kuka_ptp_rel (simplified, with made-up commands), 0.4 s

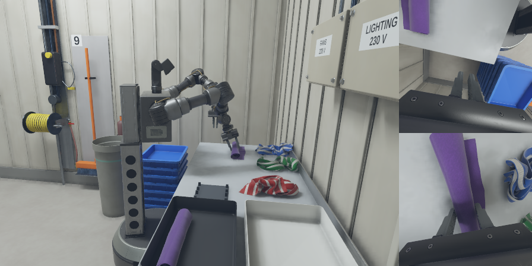R joints 109 -6 -123 95 -64 -4 116, 564 -32 30, 37 -11 -92, 88 -26 39, 44. L joints 123 27 -119 116 -66 20 69, 476 204 127, 0 0 -100, -96 29 0, 13. Torso joints 624. Base. Camera 72 -1623 558, 15 96 -25, 99 -15 1

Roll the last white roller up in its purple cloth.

R: PTP_REL {A1 -1.75, A2 3.14, A3 2.31, A4 -8.61, A5 1.42, A6 15.43, A7 -10.61}
R: GRIP(39.7)
